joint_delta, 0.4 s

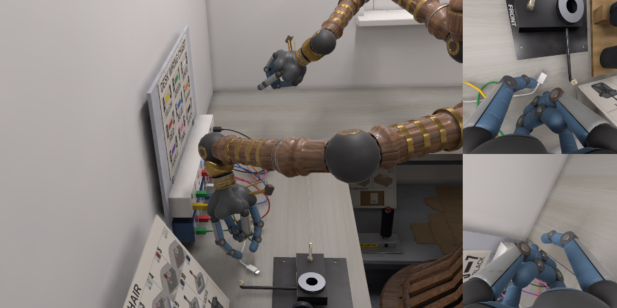R joints 60 108 -99 130 45 -76 -77, 732 -321 243, 73 -26 -63, -59 22 -78, 0, tips 0 27 136, 17 0 179, 0 -26 93, -17 0 178. L joints 40 92 -107 80 93 -98 -7, 708 361 55, -29 29 -91, -63 66 41, 0, tips 0 -27 136, 22 0 179, 0 26 94, -22 0 179. Torso joints 193. Base. Camera 508 1443 962, 17 -85 -49, -98 -17 -6

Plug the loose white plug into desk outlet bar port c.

Rt500508484i500500500m500501516r500500499 L505496494507493500503500t500493485i500500500m500499515r500500500 B500500500
